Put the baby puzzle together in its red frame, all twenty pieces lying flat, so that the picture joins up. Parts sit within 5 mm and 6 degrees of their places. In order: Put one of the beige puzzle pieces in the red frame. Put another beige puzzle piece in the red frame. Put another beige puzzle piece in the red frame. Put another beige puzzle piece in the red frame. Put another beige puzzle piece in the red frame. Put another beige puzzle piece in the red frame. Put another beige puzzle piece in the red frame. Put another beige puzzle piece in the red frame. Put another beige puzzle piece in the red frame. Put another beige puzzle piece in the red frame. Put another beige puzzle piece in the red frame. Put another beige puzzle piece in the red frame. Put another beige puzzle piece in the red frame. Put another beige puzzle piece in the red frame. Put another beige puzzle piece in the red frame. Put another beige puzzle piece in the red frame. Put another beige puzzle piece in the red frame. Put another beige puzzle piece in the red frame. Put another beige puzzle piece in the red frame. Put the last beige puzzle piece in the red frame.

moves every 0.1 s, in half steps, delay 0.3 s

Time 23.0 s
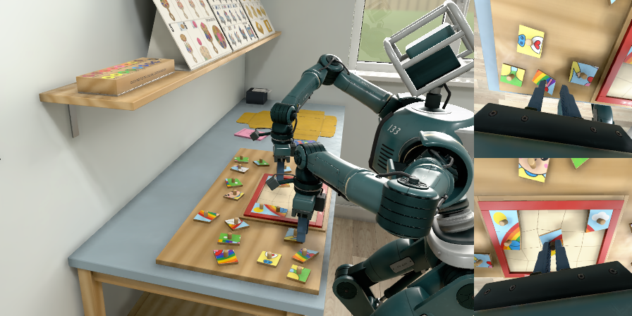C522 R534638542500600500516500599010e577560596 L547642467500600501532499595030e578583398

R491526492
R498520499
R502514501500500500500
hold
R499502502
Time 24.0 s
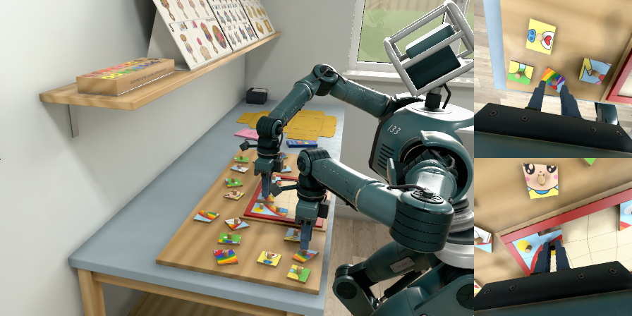C522 R526645535500600500538500592010e573565589 L548643465500600500532500595030e579585397

L502534501
R500502500 L502530501e495512503
R500510500 L500520500e498512499
R498514499 L500512500
R494510498
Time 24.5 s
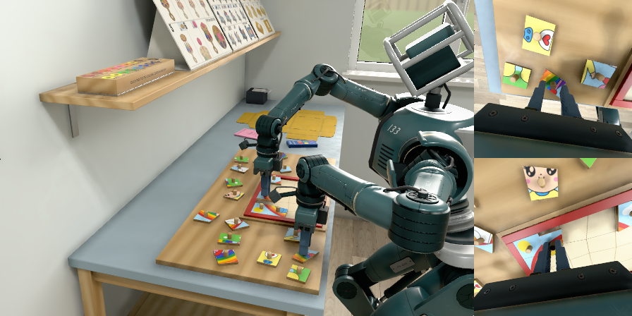C522 R526644535500600500538500592010e573565589 L548649465500600500532500595030e578586397

R491506495
R493506496
R497510497
hold
hold
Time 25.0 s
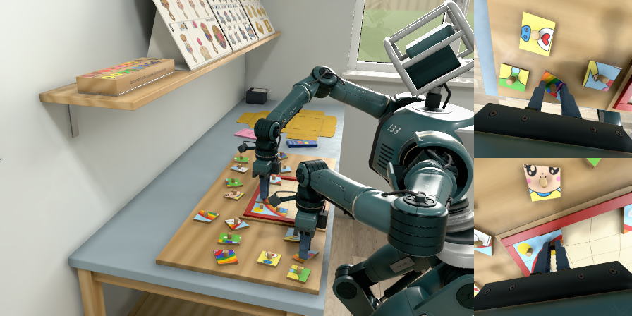C522 R525646535500600500538500593010e572567587 L548650465500600500532500595030e578587397

hold
R497500500500500500519 L500500500500500500470
hold
hold
hold
hold
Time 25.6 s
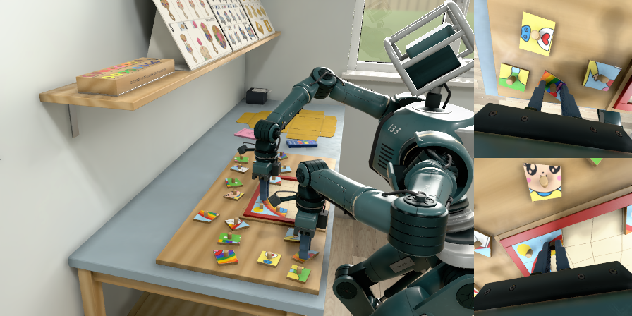C522 R524647535500600500538500593017e572568587 L548650465500600500532500595022e578587397

hold
R500498500 L500498500
R500488500 L500484500
R500476500 L499470502
R496472505500496500500 L499460507500498500500
R493474512500492500500 L500458516500496500500
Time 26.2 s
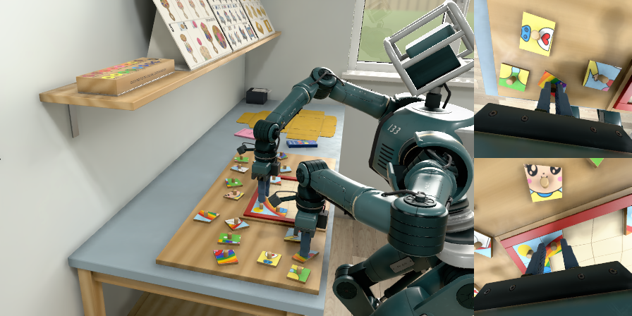C522 R524647535500600500538500593029e572567587 L548650465500600500532500595010e578587397

R485478521500484500500 L501464530500494500500
R476484535499476502500 L502476548500490500500
R459490559500458500500 L498484584500482500500e428444562
R442492582500442500500 L498490615500474500500e407430597
R435496594499436502500 L500494632500472500500
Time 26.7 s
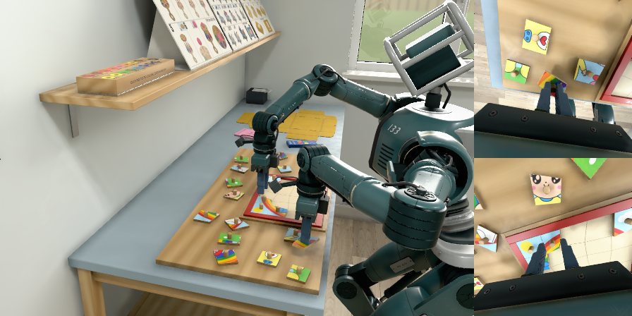C522 R522640538500600500530500595029e573566590 L548641470500600500529500596010e573581401

R435500594499434502500 L501500633501472498500
R440506585500438500500 L502506623503474500500
R447510573500446500500 L500512607503478500500e450478607
R461510553499460502500 L500518578503484500500
R476508535500474503500 L499522548503488500500
